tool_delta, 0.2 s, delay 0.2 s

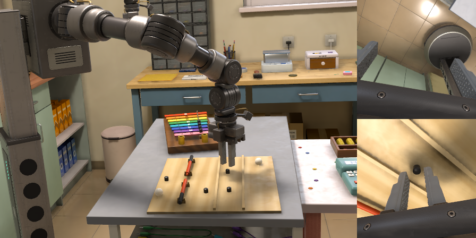R 117 565 1496, 0 100 0, 69 0 -72, 24. L -218 257 2341, 0 100 0, 13 0 -99, 110. Base. Camera 1413, -2 27 96, 100 7 0

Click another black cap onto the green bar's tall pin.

R501500525500500500500 L500500500 B500500500
